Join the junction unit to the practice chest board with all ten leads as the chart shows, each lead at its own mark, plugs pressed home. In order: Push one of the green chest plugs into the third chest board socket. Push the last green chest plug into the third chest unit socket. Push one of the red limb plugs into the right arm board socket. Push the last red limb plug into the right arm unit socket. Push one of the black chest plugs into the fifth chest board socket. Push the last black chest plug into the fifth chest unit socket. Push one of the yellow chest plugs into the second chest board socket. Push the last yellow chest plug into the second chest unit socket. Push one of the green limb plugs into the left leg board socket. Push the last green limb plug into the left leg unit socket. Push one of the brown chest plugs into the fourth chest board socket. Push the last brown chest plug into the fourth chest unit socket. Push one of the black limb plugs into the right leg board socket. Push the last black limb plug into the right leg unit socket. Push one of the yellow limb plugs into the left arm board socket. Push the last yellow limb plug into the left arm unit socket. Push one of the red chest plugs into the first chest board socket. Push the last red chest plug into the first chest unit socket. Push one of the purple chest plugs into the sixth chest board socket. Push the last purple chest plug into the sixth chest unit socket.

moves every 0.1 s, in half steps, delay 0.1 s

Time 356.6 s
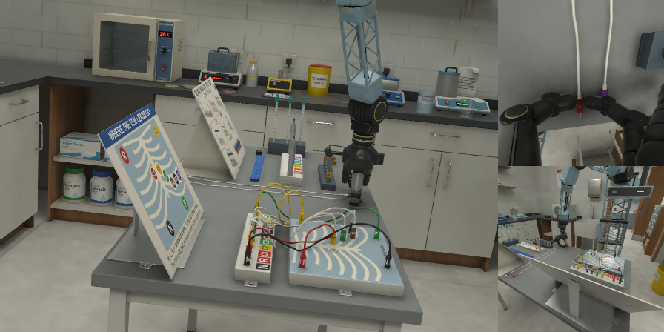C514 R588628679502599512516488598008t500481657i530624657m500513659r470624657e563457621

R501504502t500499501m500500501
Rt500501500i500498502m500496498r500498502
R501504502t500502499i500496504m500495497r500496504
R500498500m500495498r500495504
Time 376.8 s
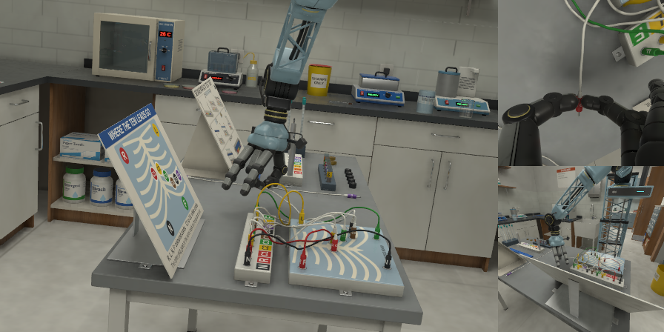C514 R520614641493599491436488424003t500484658i530612667m500510660r470612667e547467565

R499474481495504494500
R498460470493506490500t500510494i500497502m500485491r500498502
R495446452489508485500
R493434433485512479500t500511494i500497502m500483490r500497501
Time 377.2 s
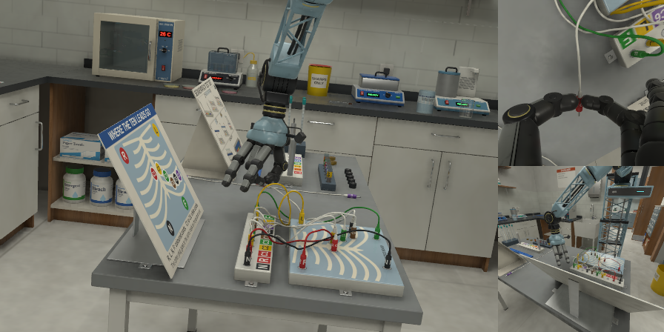C514 R519609637496599488434489426003t500484658i530609669m500510660r470609669e546464563

R492440411478516474500r500499500
R491456390472518468500t500511493i500497501m500482489r500499500
R490478374468520466500t500512493i500498501m500481488r500498501
R489492367466520468500
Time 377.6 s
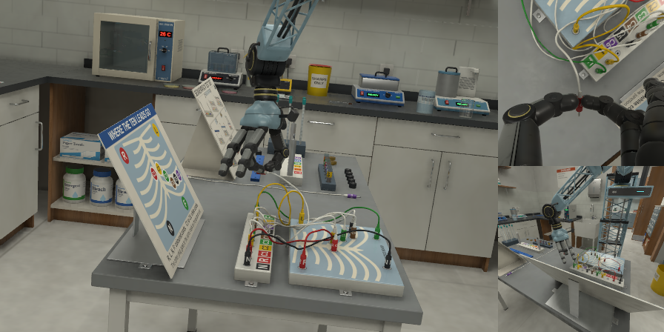C514 R518598620509596475425490434003t500484658i530606671m500510661r470607670e546458556

R490500364465520469500t500513492i500498501m500480487r500497502
R491502365464522472500m500479486r500497502
R491504365464522474500i500497502r500497502
R491504365463522477500t500514491m500478485r500497501
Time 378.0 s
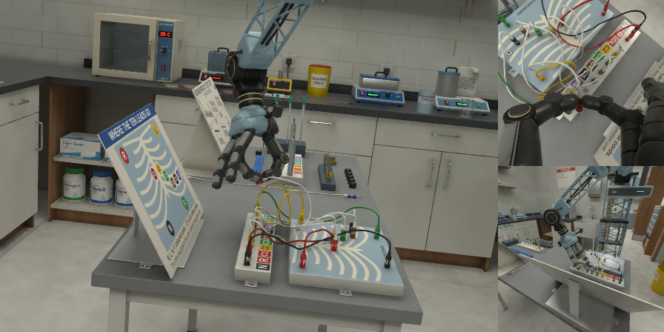C514 R516597593523585453415494447003t500484658i530604672m500510661r470604672e546461553

R493504364463522477500i500497502m500477484r500497501
R493504364463520480500
R492508370465520483500t500515490i500497501m500476483r500498501
R493514381471518487500
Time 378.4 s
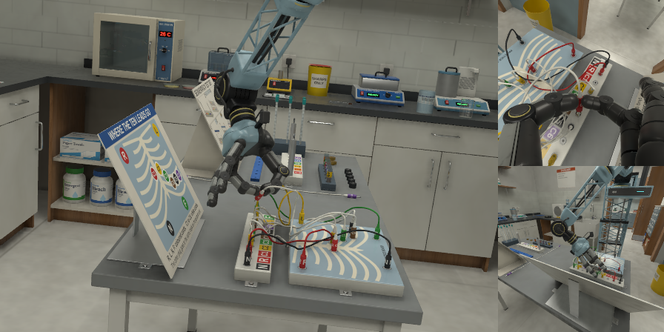C514 R515597565527568431408497461003t500484658i530601673m500510661r470600673e546466553

R495524402476514490500t500516490i500498501m500475482r500498501
R496532424481510494500
R497532448488508497500t500517489i500498501m500473481r500497502
R496524468493506498500t500518489i500497501m500472480
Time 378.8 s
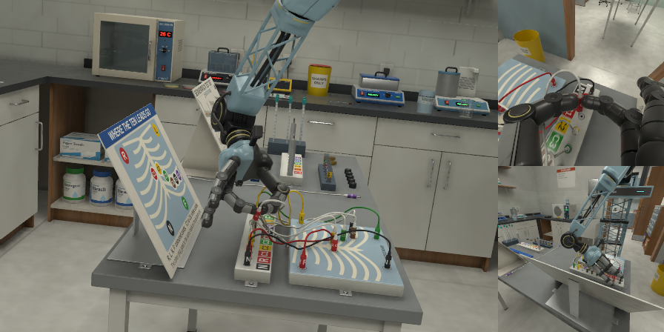C514 R514601545525553419405499470003t500484658i530599674m500511661r470599674e547472553

R500512483
hold
Rt500518488i500499501m500471479r500498501
R500502500498500501500
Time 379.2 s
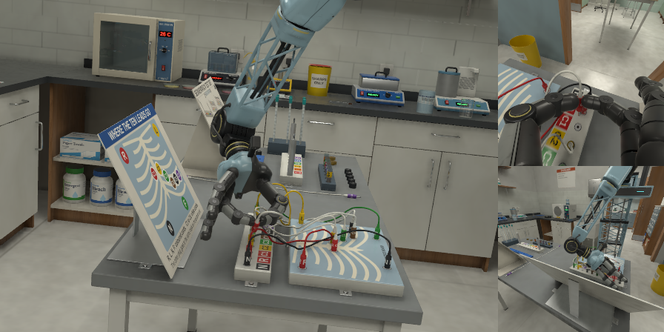C514 R513605540523551417404499473003t500485658i530595676m500511661r470596676e547476553

hold
hold
hold
R499514506
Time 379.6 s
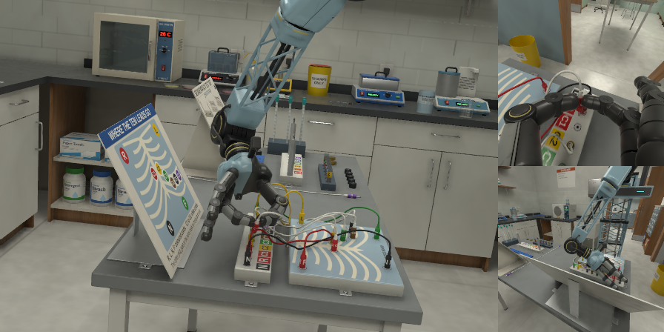C514 R513605540523550417404499472002t500485658i530595676m500511661r470595676e547476553

R498528511
R498540514
R495540511
R499534506
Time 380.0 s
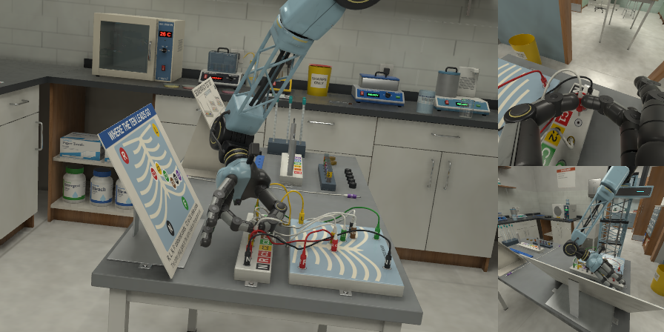C514 R513609542523550417404499472002t500485658i530595676m500511661r470595676e548481555

R500522500
R502512499
R500510500
R498508501
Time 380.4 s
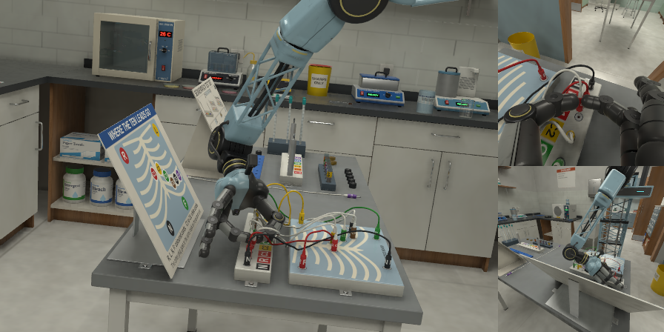C514 R513615543524550417404499472002t500485658i530595676m500511661r470595676e549486557

R498508504
R498506507
R497506512
R497504517
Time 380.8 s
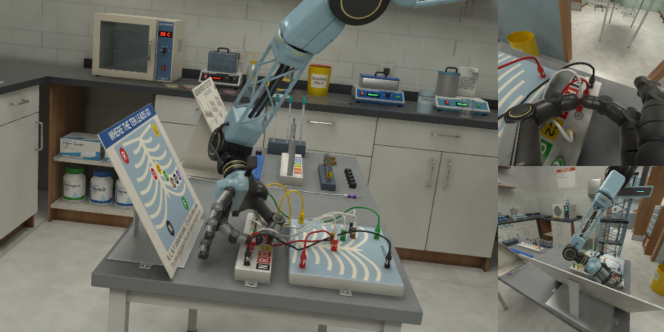C514 R512616543523550417404499472002t500485658i530595676m500510661r470595676e549487558

R495504521
R495504521
R495504521
R495506521
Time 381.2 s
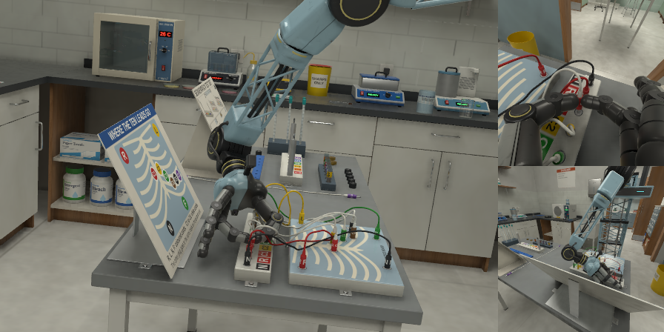C514 R512615545523550417404499472002t500484659i530595676m500510662r470595676e549488559

R495506521
Rt500520487m500470478
hold
hold
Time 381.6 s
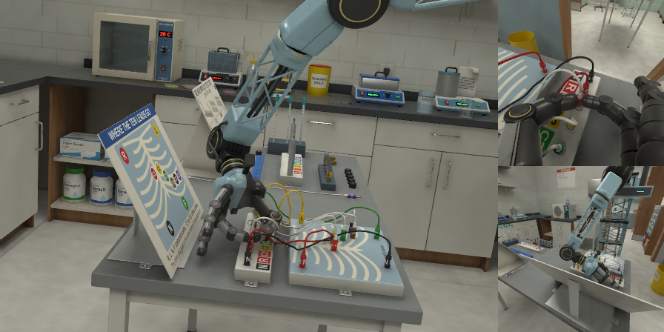C514 R511616547523550417404499473003t500484659i530595676m500510662r470595676e549489561

hold
hold
hold
hold
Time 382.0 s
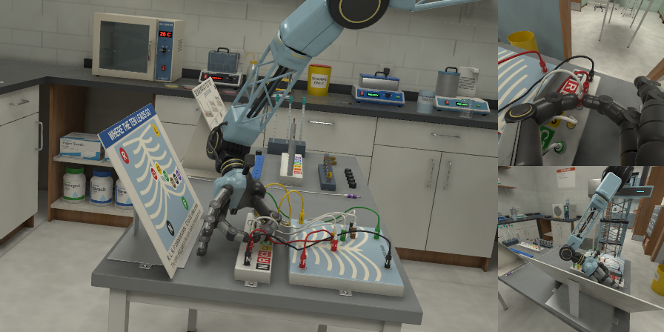C514 R511616547523550417404499473002t500484660i530595676m500510663r470595676e549489561

R500504503
R500504497
R500506497
R499510498
